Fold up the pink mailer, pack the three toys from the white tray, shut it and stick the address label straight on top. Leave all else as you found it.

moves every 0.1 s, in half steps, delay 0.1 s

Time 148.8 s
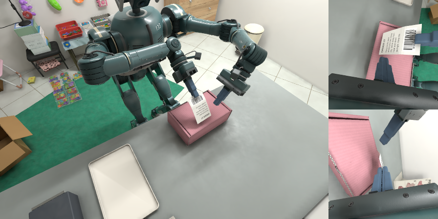C552 R529622362545559433533419451000e441583357 L549628357453582467444500583000e575600448

hold
R498520500
R496540500498502500500
R492548508498502498500e512514500
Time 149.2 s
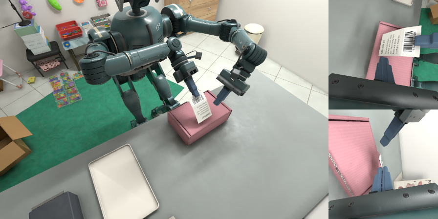C552 R529623362546559433533419451000e441584357 L549628357453582467444500583000e575600448

R487542520498502498500
R485542521496500498500
R487546518496500498500
R492548512496500498500
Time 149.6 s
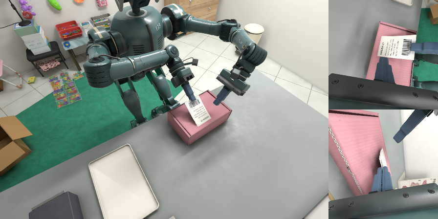C552 R526633365545557431531418453000e444587357 L548628357453582467444500583000e575600448

R496546510
R498530506
hold
hold
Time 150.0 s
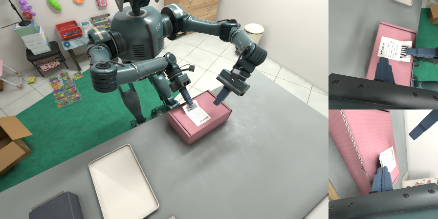C552 R525642367546555430530416454000e446592357 L549628357453582467444500583000e575600448

R500500500500500500500
hold
L496502498
L480514489
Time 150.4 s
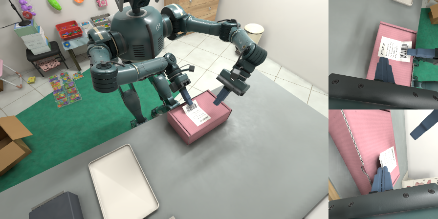C552 R525642367546555430530416454000e446592357 L549628357453582467444500583000e575600448

L465530479500502500500
L457538472
L455538472500502500500
L463542479
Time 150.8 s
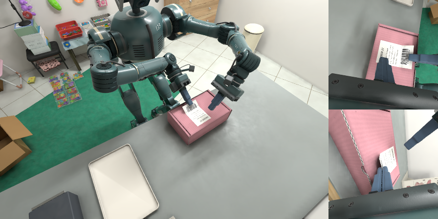C552 R525642367546555430530416454000e446592357 L542633353453582468444500583000e573603444

L473548483e489516484
L484538489
L496522498
L500514500
